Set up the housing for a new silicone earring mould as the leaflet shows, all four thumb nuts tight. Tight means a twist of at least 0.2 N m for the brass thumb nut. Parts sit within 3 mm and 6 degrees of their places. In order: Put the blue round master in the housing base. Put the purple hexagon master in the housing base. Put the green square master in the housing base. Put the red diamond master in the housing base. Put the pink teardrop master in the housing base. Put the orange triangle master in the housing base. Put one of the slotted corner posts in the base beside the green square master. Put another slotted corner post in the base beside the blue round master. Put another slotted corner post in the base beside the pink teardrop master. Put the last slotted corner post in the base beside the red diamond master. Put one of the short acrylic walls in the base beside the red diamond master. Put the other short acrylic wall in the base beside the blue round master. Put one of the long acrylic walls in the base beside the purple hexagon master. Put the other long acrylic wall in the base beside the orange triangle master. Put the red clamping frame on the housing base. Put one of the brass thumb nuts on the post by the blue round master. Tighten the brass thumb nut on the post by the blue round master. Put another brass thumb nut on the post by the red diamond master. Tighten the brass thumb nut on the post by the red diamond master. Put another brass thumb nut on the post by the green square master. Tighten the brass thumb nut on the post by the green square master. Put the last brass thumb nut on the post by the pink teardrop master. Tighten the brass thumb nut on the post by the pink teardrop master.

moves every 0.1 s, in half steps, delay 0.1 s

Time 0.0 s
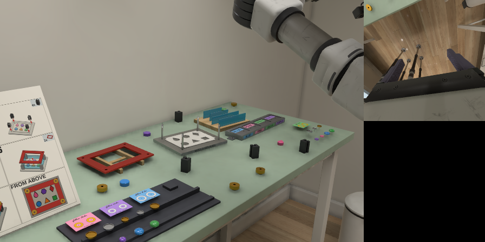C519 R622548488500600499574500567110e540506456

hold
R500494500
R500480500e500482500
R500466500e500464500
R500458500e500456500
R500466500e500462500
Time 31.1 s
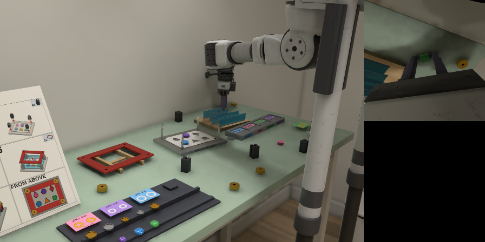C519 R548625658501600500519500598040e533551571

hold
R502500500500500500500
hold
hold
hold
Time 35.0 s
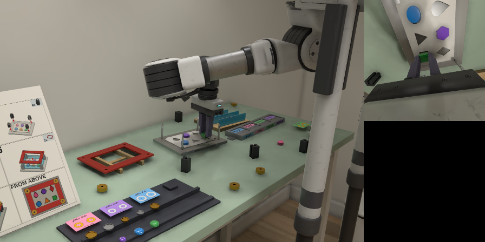C519 R524619565500600500437500578021e493552481

R498510500
R498508500
R500506500
R500504500
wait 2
R500500500
hold
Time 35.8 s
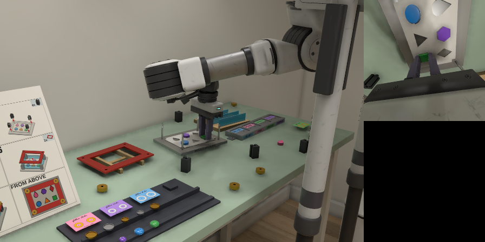C519 R524621565500600500437500578021e493553481

hold
hold
R500500500500500500510
R500500500500500500506
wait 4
R500496500
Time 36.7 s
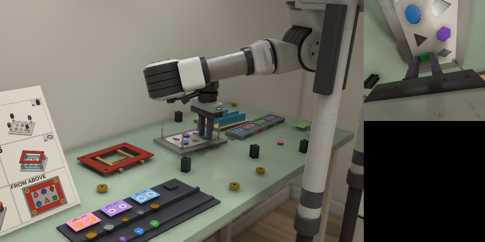C519 R524621565500600500437500578027e493553481

R500488500
R496476498
R487466491
R472464481498500502511
R452476469
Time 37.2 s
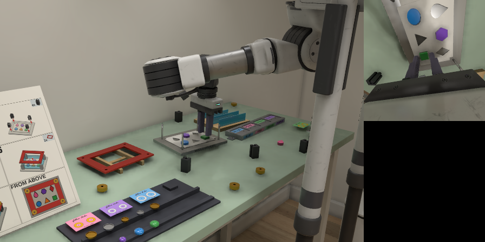C519 R523616565500600500437500578027e493550480

R433490459496498502500
R413498447496498504500e515480440
R405498440494498505500e519484433
R400498437494498505500
R398498439495498507500
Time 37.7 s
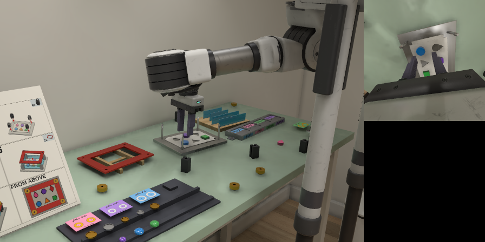C519 R504613553497600497437500577038e496544466

R400498439
R400498439497498506500
R400498439495498507500e516486468
R400498439495498507500e513490474
R398496439494498505500e511488477
